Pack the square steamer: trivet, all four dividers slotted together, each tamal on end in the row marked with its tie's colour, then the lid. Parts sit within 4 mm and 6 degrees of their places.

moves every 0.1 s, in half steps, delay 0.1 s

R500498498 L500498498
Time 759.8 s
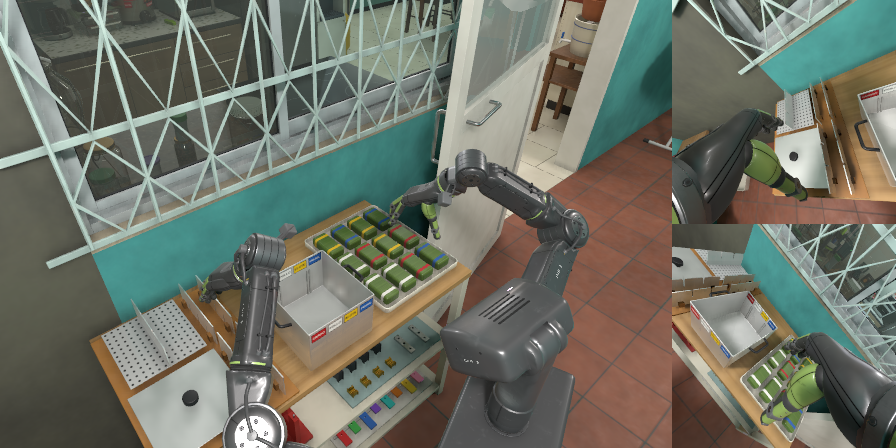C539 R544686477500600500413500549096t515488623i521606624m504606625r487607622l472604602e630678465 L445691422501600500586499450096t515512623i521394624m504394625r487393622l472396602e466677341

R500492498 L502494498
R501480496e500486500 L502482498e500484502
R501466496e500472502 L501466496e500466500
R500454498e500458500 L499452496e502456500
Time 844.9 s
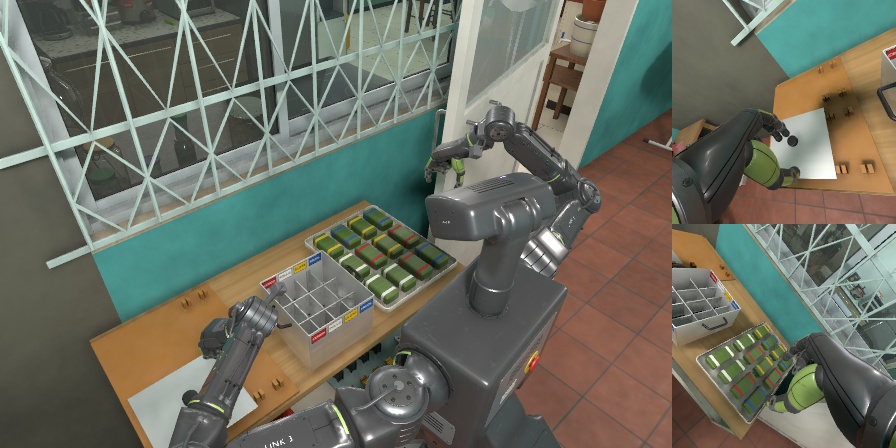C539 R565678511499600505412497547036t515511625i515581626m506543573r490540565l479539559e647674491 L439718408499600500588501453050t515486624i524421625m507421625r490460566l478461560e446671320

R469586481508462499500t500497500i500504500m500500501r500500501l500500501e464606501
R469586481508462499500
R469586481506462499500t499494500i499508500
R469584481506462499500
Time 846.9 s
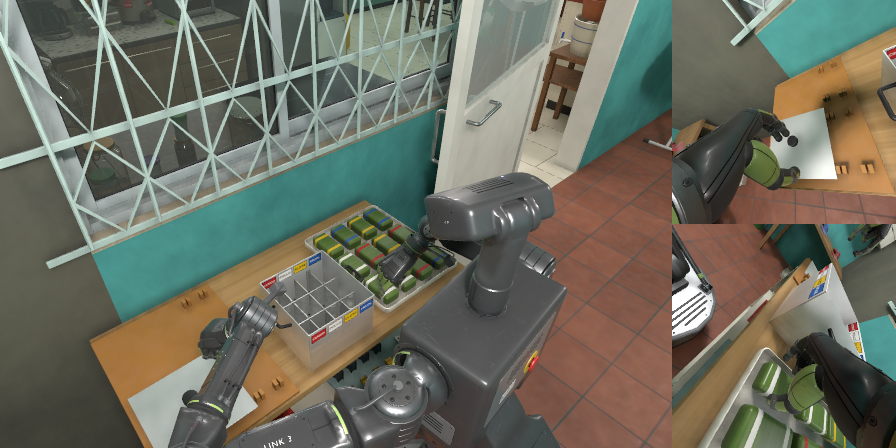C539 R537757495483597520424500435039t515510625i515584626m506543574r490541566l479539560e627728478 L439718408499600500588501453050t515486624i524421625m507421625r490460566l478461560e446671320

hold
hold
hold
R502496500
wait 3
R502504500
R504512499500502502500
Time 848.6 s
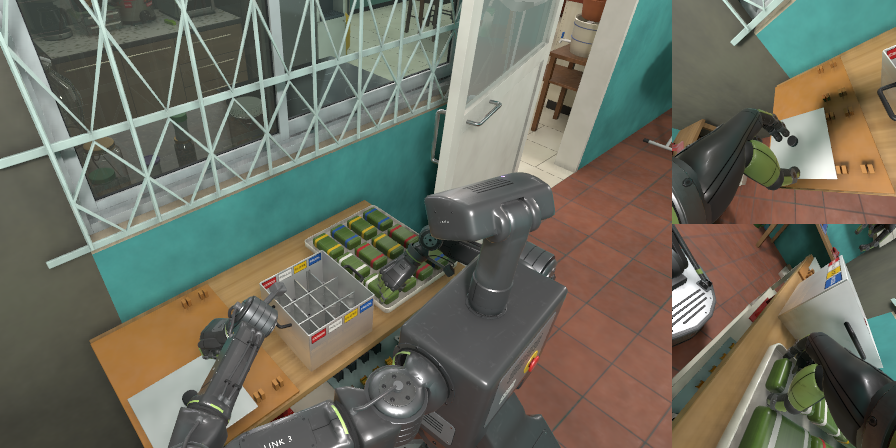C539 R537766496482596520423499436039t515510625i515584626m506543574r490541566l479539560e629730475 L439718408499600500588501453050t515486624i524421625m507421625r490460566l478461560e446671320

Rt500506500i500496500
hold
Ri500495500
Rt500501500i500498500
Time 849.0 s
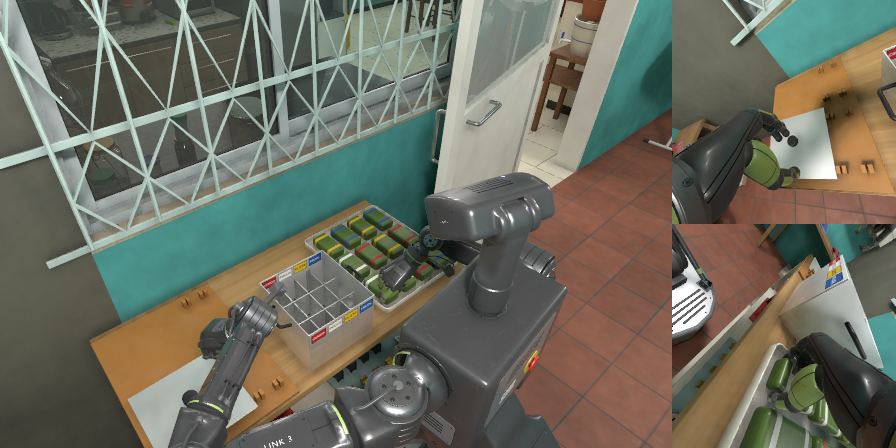C539 R537766496482596520423499436034t515513625i515581626m506543574r490541566l479539560e629730475 L439718408499600500588501453050t515486624i524421625m507421625r490460566l478461560e446671320

Rt501505499i501494499m500500498r500500498l500500499
Rt501508499i501492499m500500497r500500497l501500497
Rm500500497
Rt500510499i500491499m500500497r500500497l501501497
Rm500500497r500500497
Rm500500497l500500498
Rm500500497r500500497l500500498
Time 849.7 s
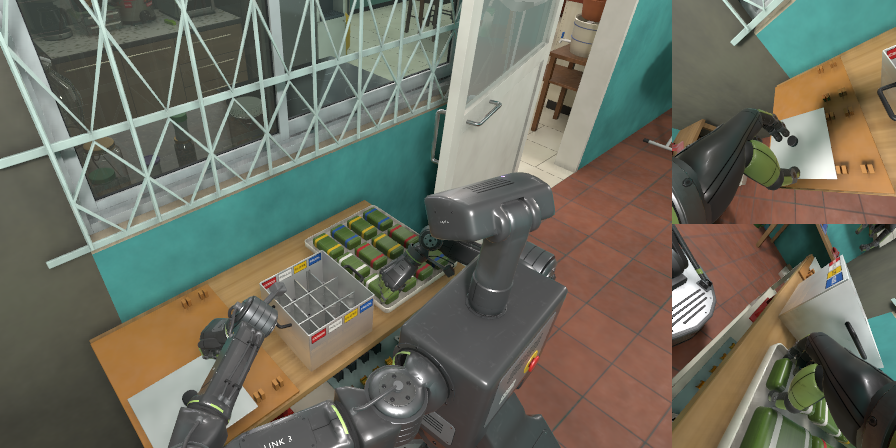C539 R537766496482596520423499436032t515515624i515580625m506543570r490541562l479540556e629730475 L439718408499600500588501453050t515486624i524421625m507421625r490460566l478461560e446671320

hold
R500490498m500500497r500501497l500501498
R500480498
R500462500m500500497r500501498l500501498e497494509
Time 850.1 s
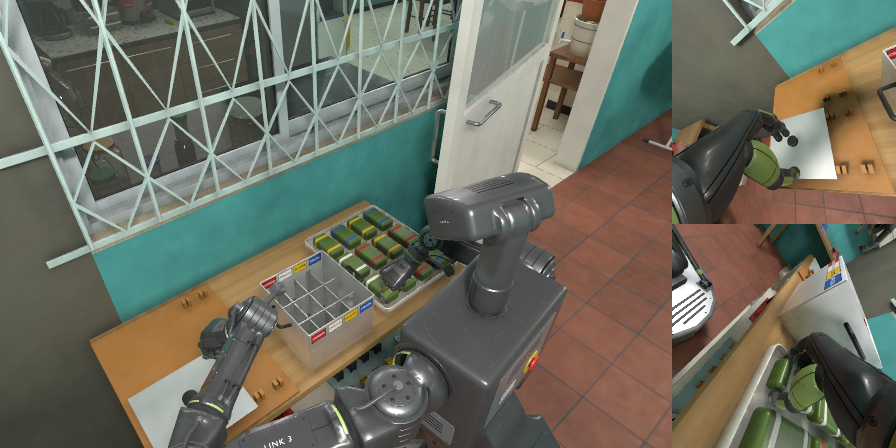C539 R537765495482596520423499436032t515515624i515580625m506544566r490541558l479540553e629730475 L439718408499600500588501453050t515486624i524421625m507421625r490460566l478461560e446671320

R502442500e494490515
R502422500
R500410500502502500500m500501499r499501499l500501499
R498404500500506500500
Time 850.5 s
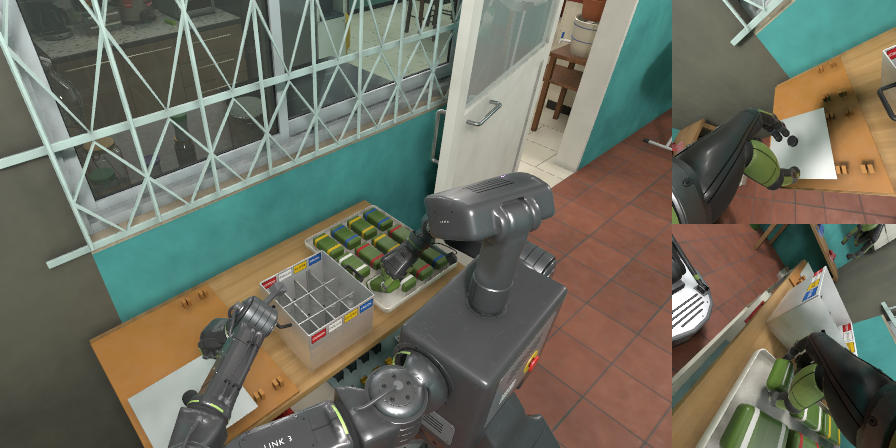C539 R537751496482596520423499436032t515515624i515580625m506544563r490542557l478541551e628728478 L439718408499600500588501453050t515486624i524421625m507421625r490460566l478461560e446671320

R496404499500512500500
R491408497498520502500
R485414496498528502500
R483418495498534502500e466486527
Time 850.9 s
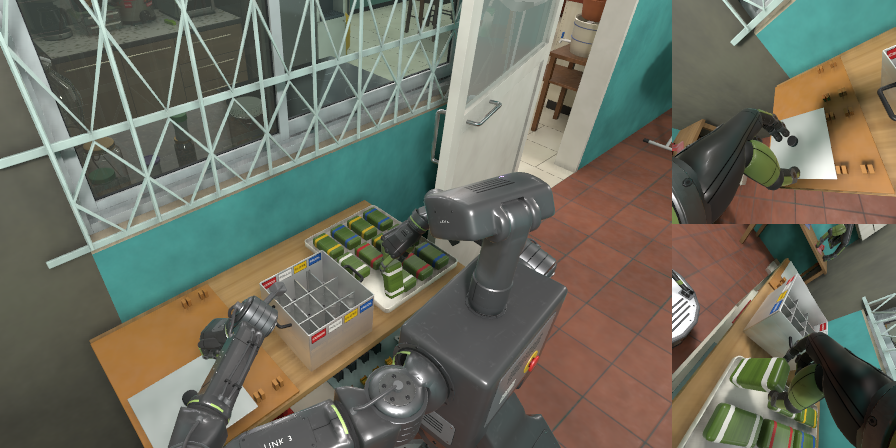C539 R536732495484596521416498445032t515515624i515580625m506544563r490542556l478542551e625722486 L439718408499600500588501453050t515486624i524421625m507421625r490460566l478461560e446671320

R481420493498538502500
R479420493499538504500
R479422493499538504500
R472434492499538504500
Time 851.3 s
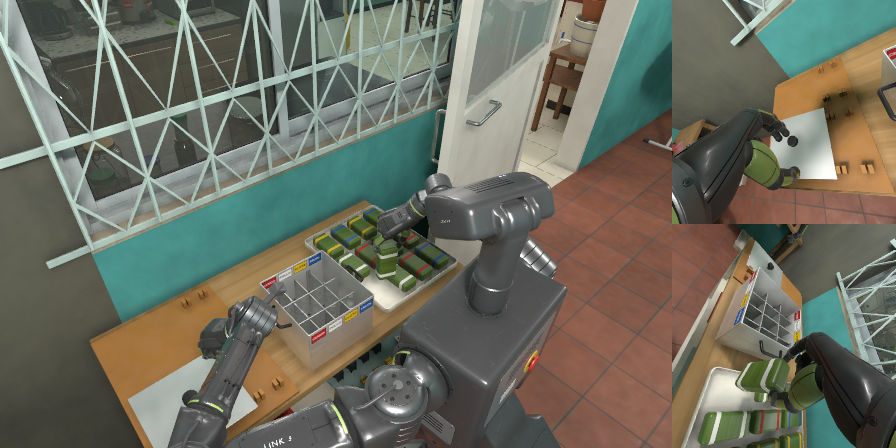C539 R531715494488596524405496470032t515515624i515580625m506544563r490542556l478542551e617718492 L439718408499600500588501453050t515486624i524421625m507421625r490460566l478461560e446671320

R462448490496538503500
R447466486496538503500e430472529
R437480485499538504500e429472523
R433492484501538504500e426472517
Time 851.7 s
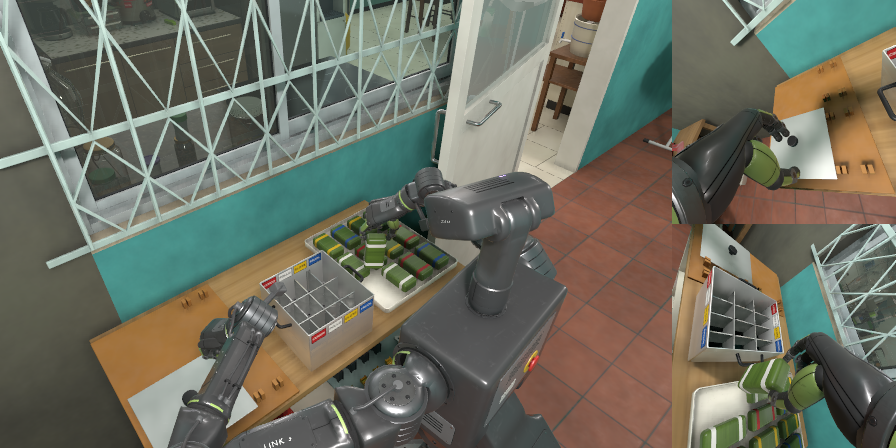C539 R522706492493597525400494498032t515515624i515580625m506544563r490542556l478542551e602712499 L439718408499600500588501453050t515486624i524421625m507421625r490460566l478461560e446671320

R431496482499538504500e421474512
R429496483499538504500e420470508
R429496483499538504500t499509499m500501500r500501500e420462504
R429496483501538504500e421454502
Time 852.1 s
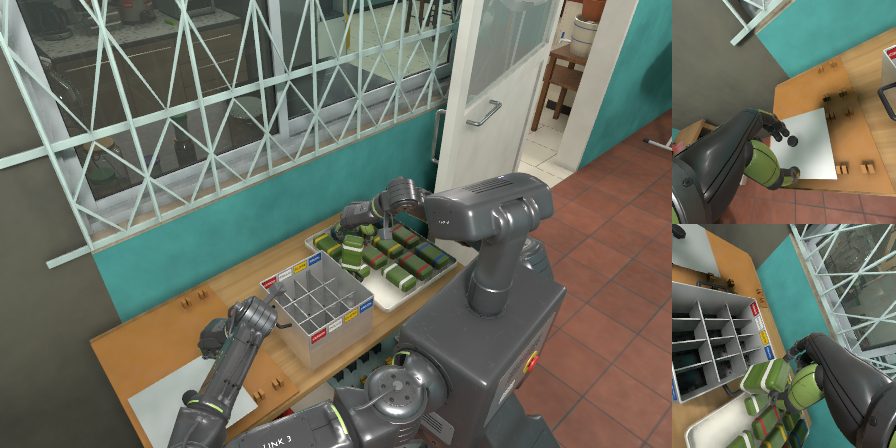C539 R506706489499597525404492526032t515515624i515580625m506544563r490542556l478542551e585706502 L439718408499600500588501453050t515486624i524421625m507421625r490460566l478461560e446671320

R429498483501538504500e421448498
R431496484499536504500e422446492
R431496484499536506500e423452484
R431496484499538506500e424446479
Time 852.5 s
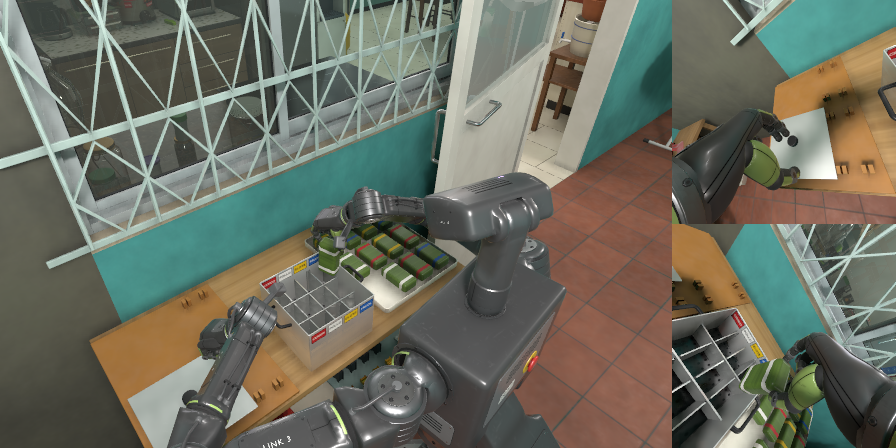C539 R490706485504597523415491552033t514515624i515580625m506545563r490543556l478542551e568695501 L439718408499600500588501453050t515486624i524421625m507421625r490460566l478461560e446671320

R431496484499536504500e425442473
R435496486499532504500e430444468
R439496487501528504500e440450467
R452496491501520504500e453458471
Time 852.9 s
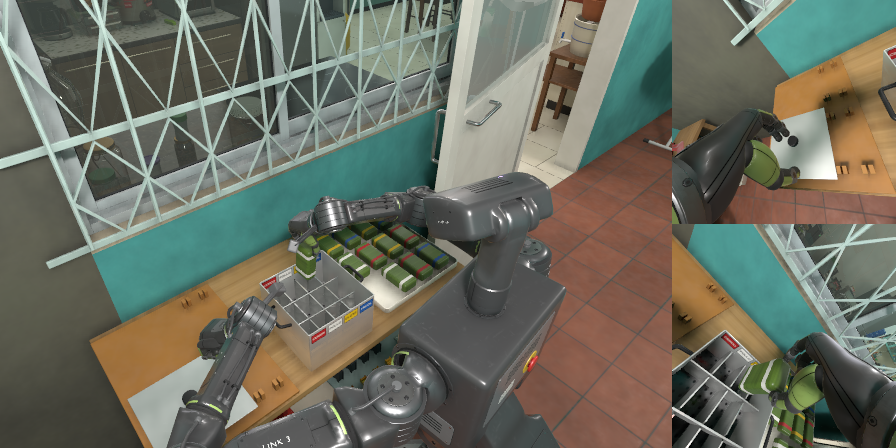C539 R475706481508598521431490572033t514515624i515580625m506545563r490543556l478542551e552683496 L439718408499600500588501453050t515486624i524421625m507421625r490460566l478461560e446671320

R463494494501512504500e468462479
R477496495e482474487
R487494496e491480493
Re495490497
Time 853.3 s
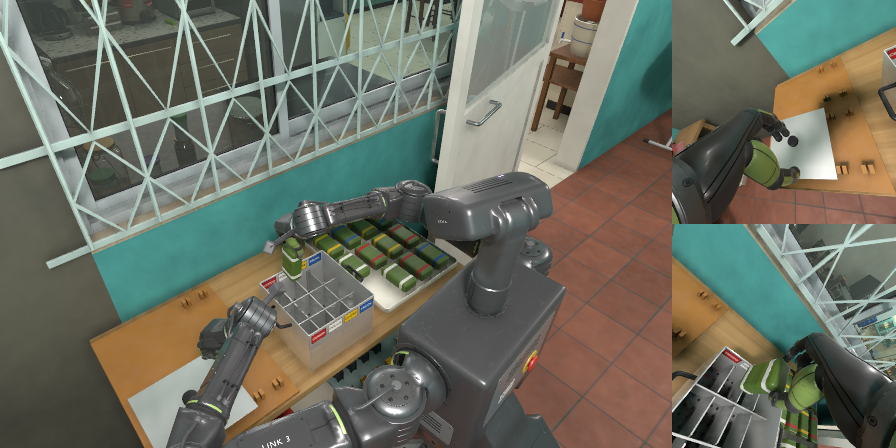C539 R467706480508598520438489577033t514515624i515580625m506545563r490543556l478542551e544675491 L439718408499600501588501453050t515486624i524421625m507421625r490460566l478461560e446671320

hold
hold
hold
hold
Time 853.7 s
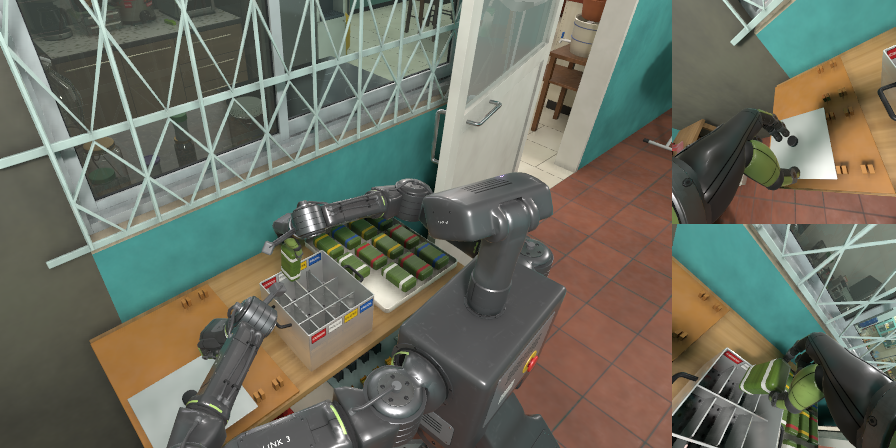C539 R467706480508598520437489577033t514515624i515580625m506545563r490543556l478542551e544674490 L439718408499600501588501453050t515486624i524421625m507421625r490460566l478461560e446671320

hold
hold
hold
R504506501
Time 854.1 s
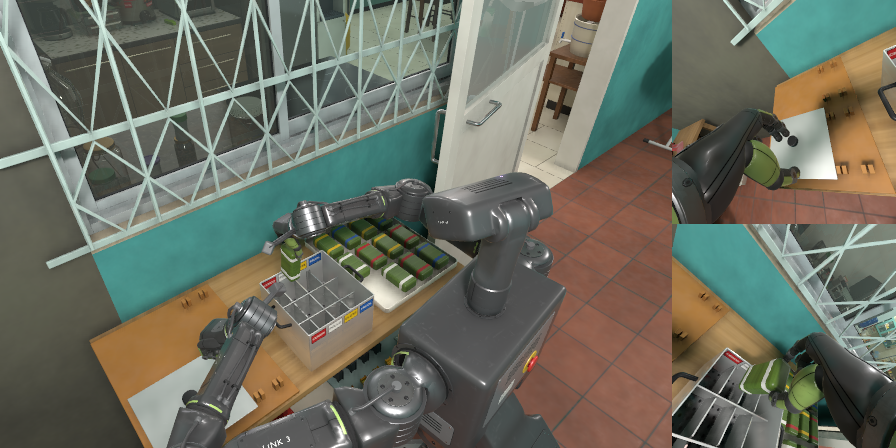C539 R467706480508598520437489577033t514515624i515580625m506545563r490543556l478542551e544674490 L439718408499600501588501453050t515486624i524421625m507421625r490460566l478461560e446671320

R504516501500500498500e500496502
R505534503e503496504
R503548504500500498500e502508502
R504562501e500526500
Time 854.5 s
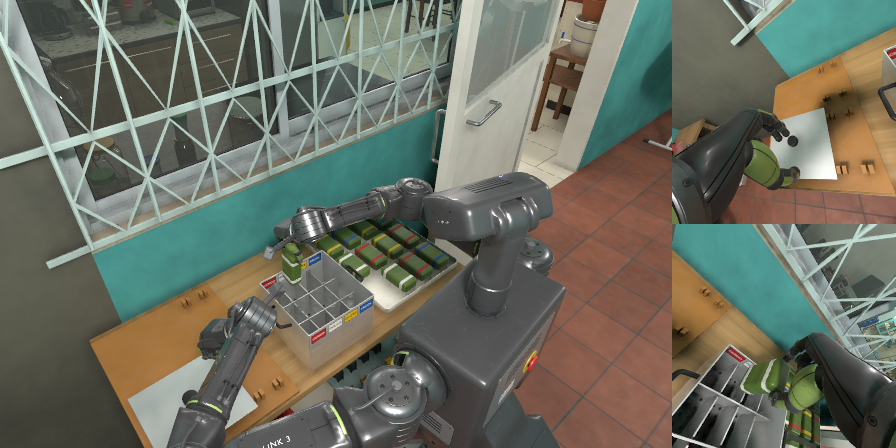C539 R467712480509598520437490577033t514515624i515580625m506545563r490543556l478542551e544673491 L439718408499600501588501453050t515486624i524421625m507421625r490460566l478461560e446671320

R502570502
R502576502t501509499
R502572502
R504558501
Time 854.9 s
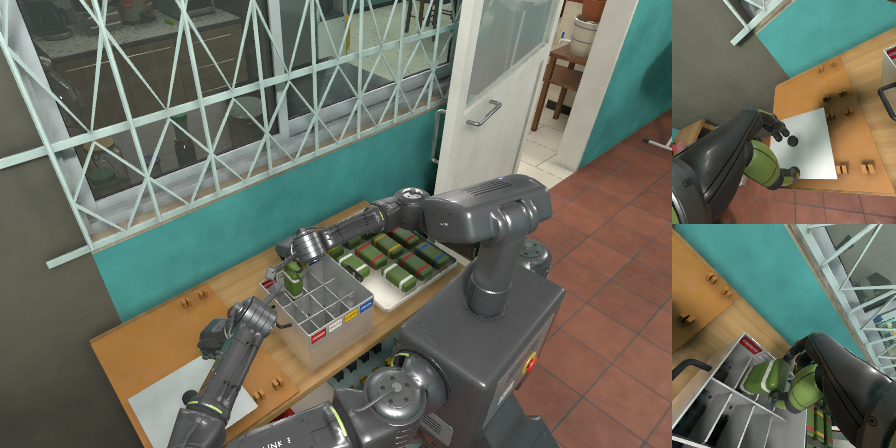C539 R467728480510598520437491577033t514515624i515580625m506545563r490543556l478542551e545681491 L439718408499600501588501453050t515486624i524421625m507421625r490460566l478461560e446672320

R504538499
R502516500
hold
hold
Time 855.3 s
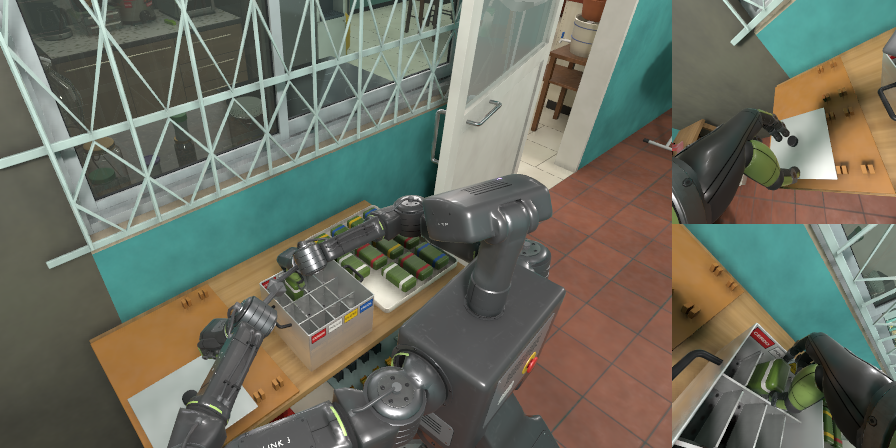C539 R467736480510598520437490577033t514515624i515580625m506545563r490543556l478542551e545686490 L439718408499600501588501453050t515486624i524421625m507421625r490460566l478461560e446672320

hold
R504500499
R504504497
R504510497
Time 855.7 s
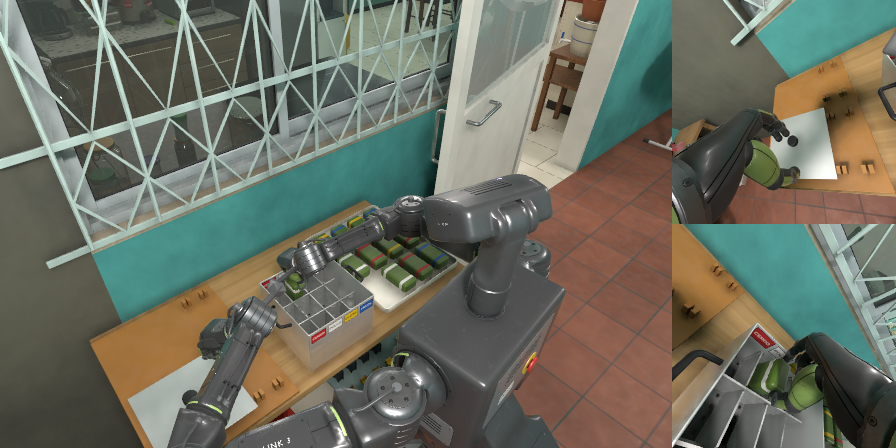C539 R467736480510598520437491577033t514515624i515580625m506545563r490543556l478542551e545687490 L439718408499600501588501453050t515486624i524421625m507421625r490460566l478461560e446672320

R502512498
R502512498
R504508497t501507500i501493500e497500496
Rt500502500i500498500e498494498
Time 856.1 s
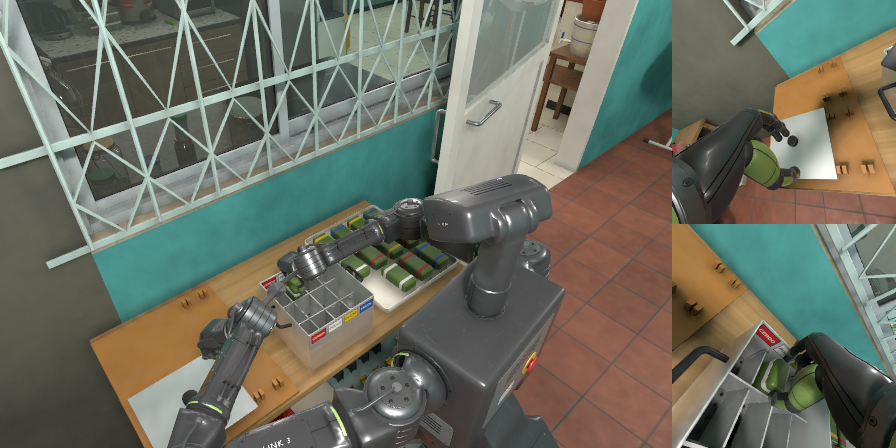C539 R467739480510598520437491577033t514515624i515580625m506545563r490543556l478542551e545688490 L439718408499600500588501453050t515486624i524421625m507421625r490460566l478461560e446672320

Rt500499500i500501500
R502500500t500497500i500503500
Rt500497500
hold
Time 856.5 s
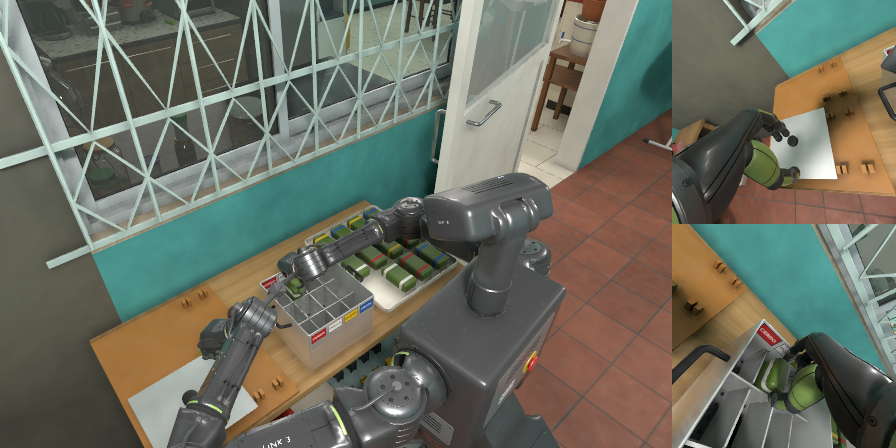C539 R467739480510598520437490577036t514513624i515583625m506545563r490543556l478542551e545688490 L439718408499600501588501453050t515486624i524421625m507421625r490460566l478461560e446671320

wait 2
R504496499
R504492499
R502486502
R502480502
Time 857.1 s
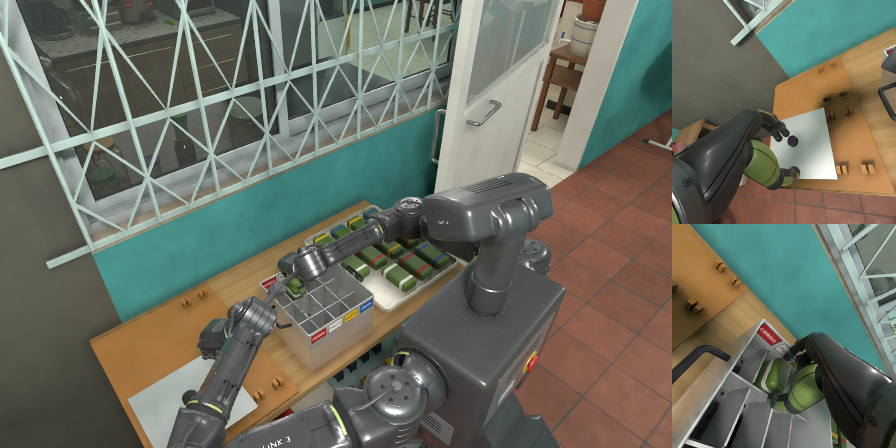C539 R468739480510598520437490577038t514512624i515584625m506545563r490543556l478542551e545687490 L439718408499600501588501453050t515486624i524421625m507421625r490460566l478461560e446671320

R504470501
R510462500500498500500t500499500m500500501
R523458507500490500500m500499505r500500503l500499501
R538460512500484498500m500500506r500497506l501498505
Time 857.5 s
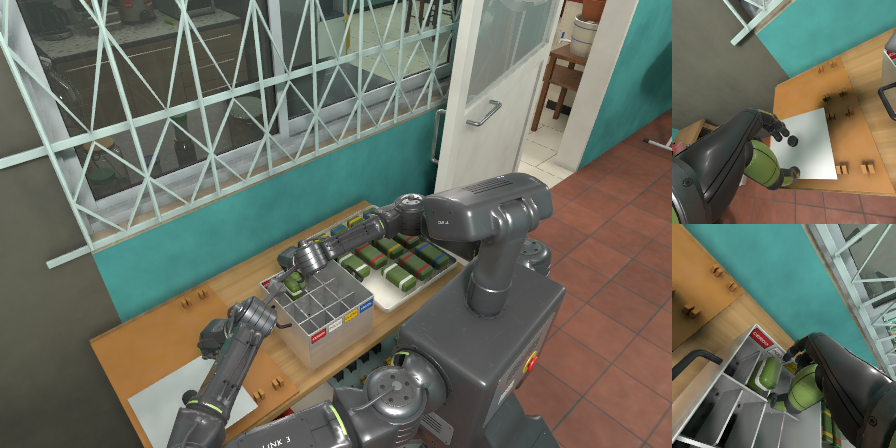C539 R468733480509598520437490577038t514511624i515584625m506545563r490543556l478542551e546685491 L439718408499600501588501453050t515486624i524421625m507421625r490460566l478461560e446671320

R557470518500476498500m500500506r500499504l500498504
R570480522502468498500m500500505r500497504l501499506
R577490527502464498500m500499504r500498503e594486548
R581494526499464496500m500499504r500499503l501499504e604486543
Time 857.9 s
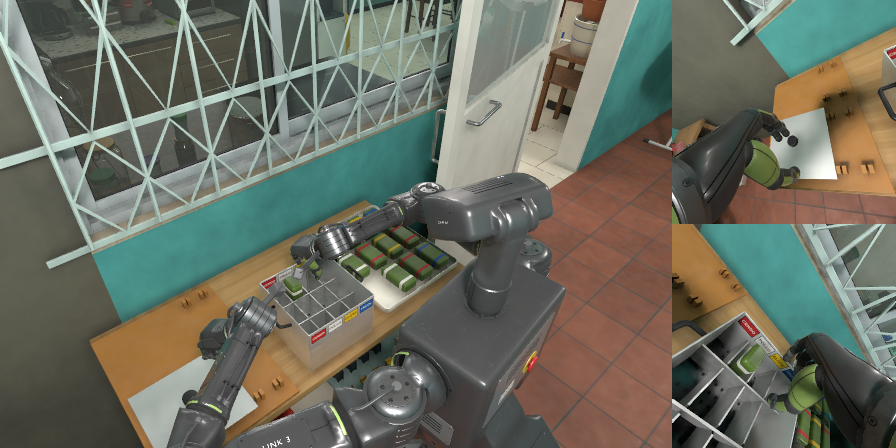C539 R477727483507597522426491567039t514511624i515584625m506545570r490541561l478540555e559682500 L439718408499600501588501453050t515486624i524421625m507421625r490460566l478461560e446671320

R583498526499464496500r500500502l500500502e613494535
R583498526500464498500l500500501e615494525
R583500526500466498500r500501501e622492518
R583498526502466498500r500501501
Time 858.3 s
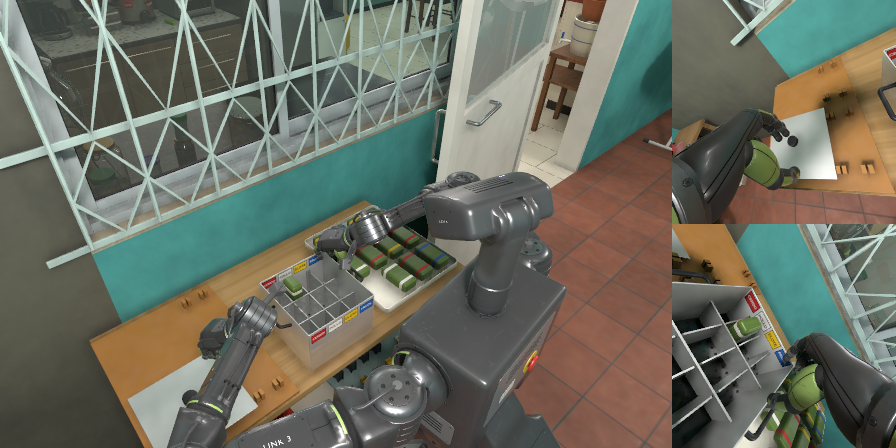C539 R496726489502597524409491541038t514511624i515584625m506544574r490539565l479539559e583680508 L439718408499600501588501453050t515486624i524421625m507421625r490460566l478461560e446671320

R583498524501464496500
R583500524501464496500
R583498526499464496500
R583502526499464496500
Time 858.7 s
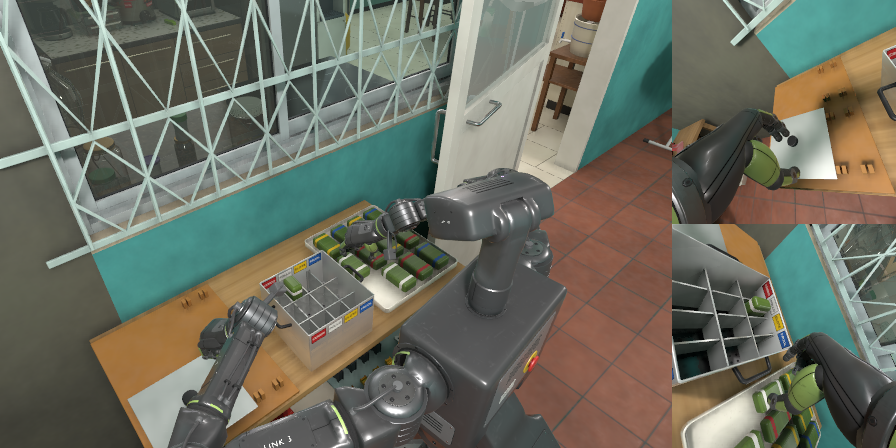C539 R513726495497597526402492516038t514511624i515584625m506544574r490540566l479539559e610678508 L439718408499600501588501453050t515486624i524421625m507421625r490460566l478461560e446671320

R577508525502464498500
R572520519502462498500
R564534519501462496500
R557546518501464496500
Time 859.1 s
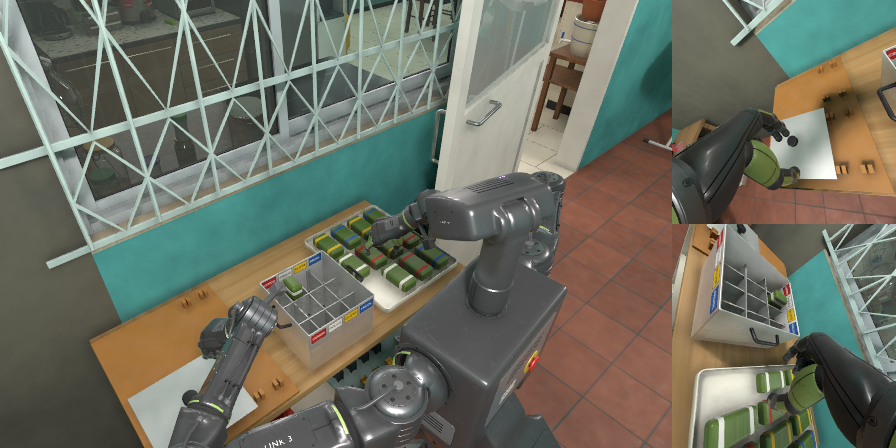C539 R530728500491596525401494489038t514511624i515584625m506544574r490540566l479539559e633676500 L439718408499600501588501453050t515486624i524421625m507421625r490460566l478461560e446671320

R551558514501464496500
R548564513502462498500
R548566513502462498500
R547564513502462498500
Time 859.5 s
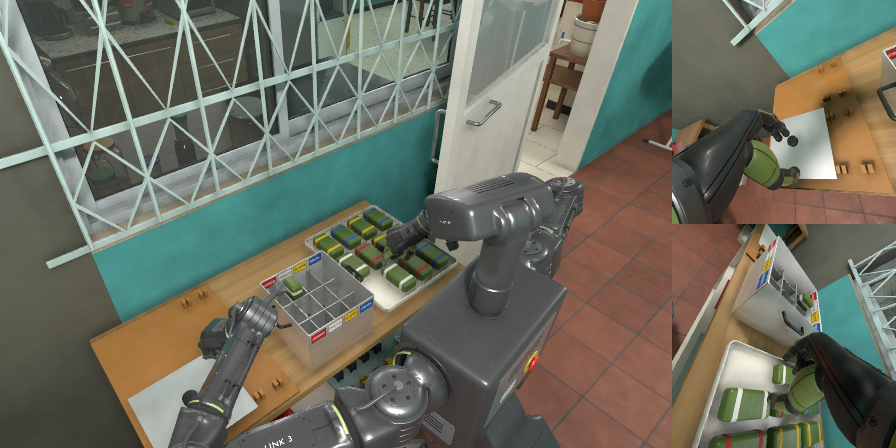C539 R541740504487596523407496463038t514511624i515584625m506544574r490540566l479539559e641677495 L439718408499600500588501453050t515486624i524421625m507421625r490460566l478461560e446671320

R542560512502466498500
R536552511502470498500
R527538506502476498500
R517522504502484498500
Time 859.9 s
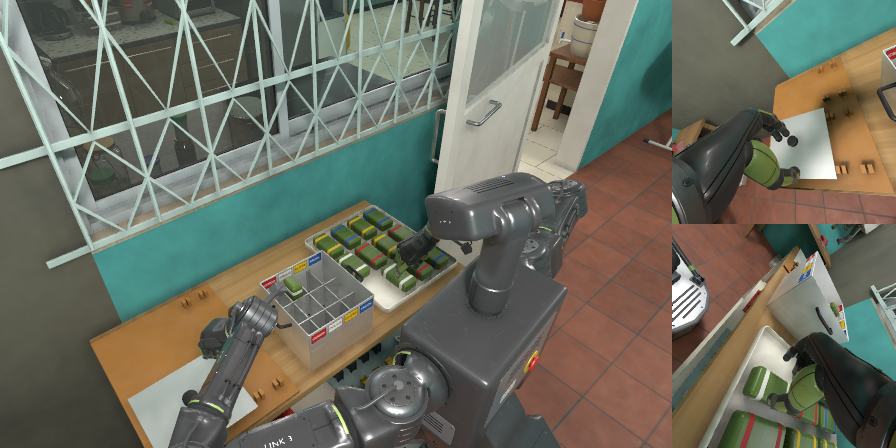C539 R550753507483596521419498442038t514511624i515584625m506544574r490540566l479539559e642678494 L439718408499600500588501453050t515486624i524421625m507421625r490460566l478461560e446671320

R506508501
R502502498500498500500
hold
hold
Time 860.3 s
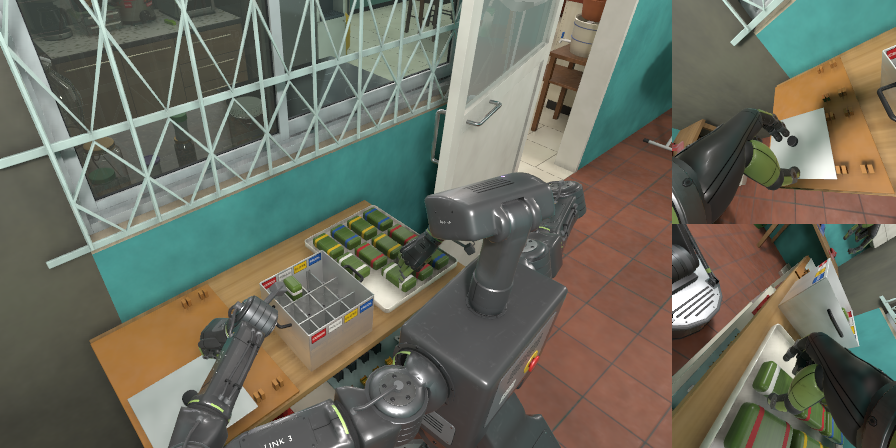C539 R552757508482596520423499436038t514511624i515584625m506544574r490540566l479539559e642679495 L439718408499600500588501453050t515486624i524421625m507421625r490460566l478461560e446671320

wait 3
R498498498
hold
hold
R500498500
hold
R500502500
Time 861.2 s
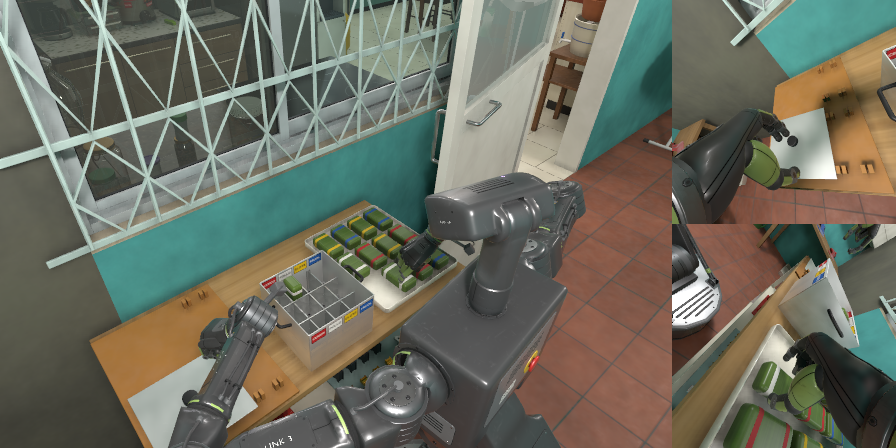C539 R552757508482596520423499436038t514511624i515584625m506544574r490540566l479539559e641679495 L439718408499600500588501453050t515486624i524421625m507421625r490460566l478461560e446671320

R500508500
R500516500500498498500
R500524500
R500528500
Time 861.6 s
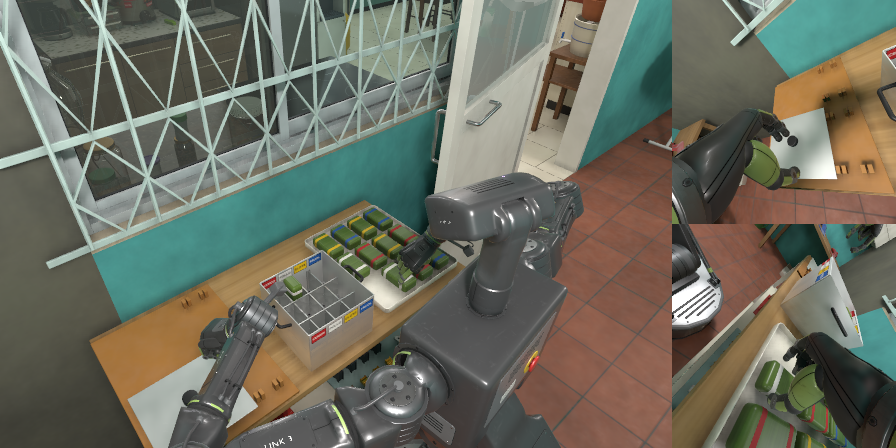C539 R552760508483596520424499436038t514511624i515584625m506544574r490540566l479539559e640679495 L439718408499600500588501453050t515486624i524421625m507421625r490460566l478461560e446671320

R500528498
R500522500
R500514500
R500508498
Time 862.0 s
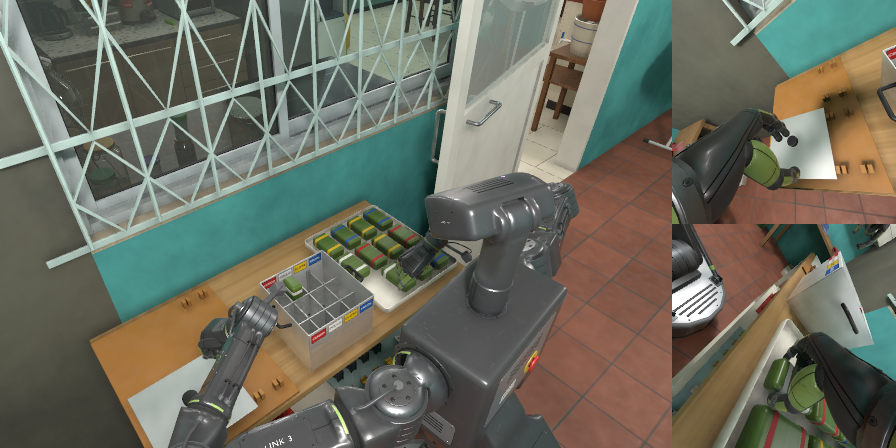C539 R552765508483597520423499436038t514511624i515584625m506544574r490540566l479539559e638681497 L439718408499600500588501453050t515486624i524421625m507421625r490460566l478461560e446671320

Re498494502
hold
hold
Rt500504500i500495500
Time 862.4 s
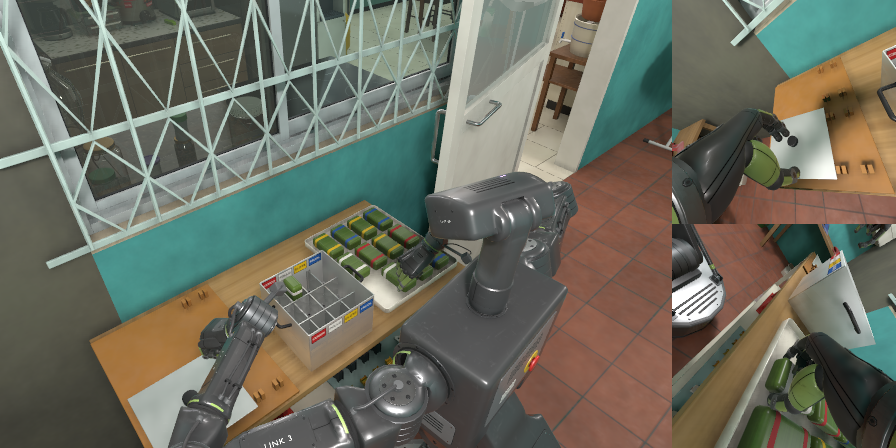C539 R552766508482596520424499436038t514511624i515584625m506544574r490540566l479539559e638681497 L439718408499600500588501453050t515486624i524421625m507421625r490460566l478461560e446671320

R502498500
Rt501504500i500495500
Rt501502500i501497500
Rt501506500i501493500m500500498r500500498l500500498
Rt501508499i501492499m500500497r500500497l501500497
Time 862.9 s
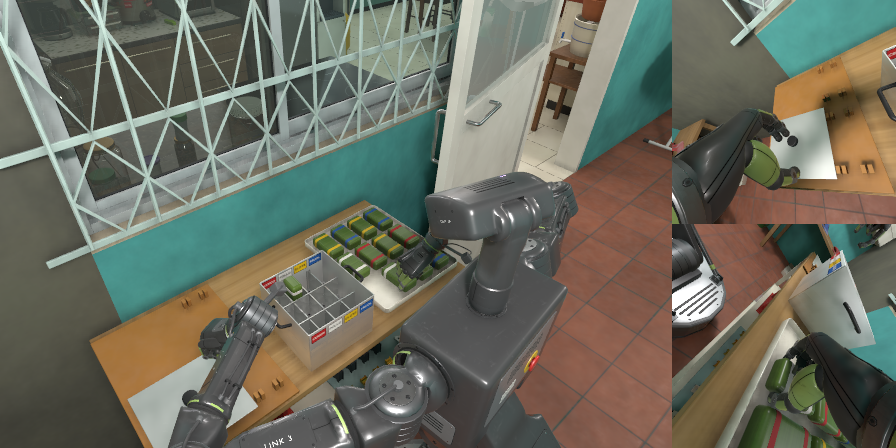C539 R552766508483596520424499436035t515513625i515581625m506544574r490540566l479539559e638681497 L439718408499600500588501453050t515486624i524421625m507421625r490460566l478461560e446671320

Rt500509499i500491499m500500497
Rt500509499m500500497r500500497l501501497
Rt500509499m500500497r500500497
Ri501491499m500500497l500500498
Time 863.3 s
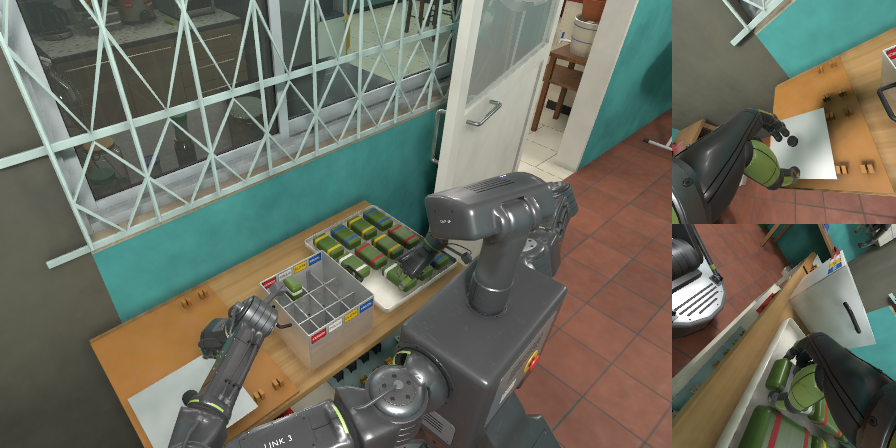C539 R552766508483596520424499436033t515514624i515579625m506544570r490540562l479540556e638681497 L439718408499600500588501453050t515486624i524421625m507421625r490460566l478461560e446671320

Rm500500497r500500497l500500498
R500494498
R500486498m500500497r500501497l500501498
R500470500
